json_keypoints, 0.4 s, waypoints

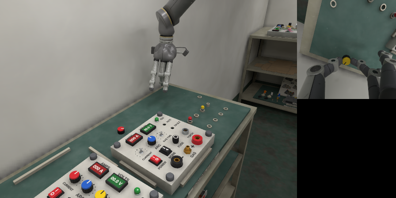R 726 -199 117, 3 7 -100, -41 91 5, 21, tips 0 -23 176, 30 100 174, 0 21 177, -30 106 171. Base. Camera 179 510 501, 60 -65 -48, -75 -66 -5
{"arm": {"points": [722.7, -207.4, 236.4, 734.8, -217.8, 115.7, 718.2, -180.4, 117.7], "thumb": [0.0, -23.5, 175.5], "index": [30.3, 100.0, 174.2], "middle": [0.0, 20.7, 177.3], "ring": [-30.3, 106.5, 171.3]}, "base": [0.0, 0.0, 0.000]}

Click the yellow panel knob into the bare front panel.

{"arm": {"points": [656.3, -114.1, 240.3, 664.6, -116.9, 119.9, 652.4, -93.6, 121.4], "thumb": [0.0, -15.9, 173.3], "index": [30.3, 94.4, 176.7], "middle": [0.0, 9.4, 173.2], "ring": [-30.3, 107.3, 170.1]}}
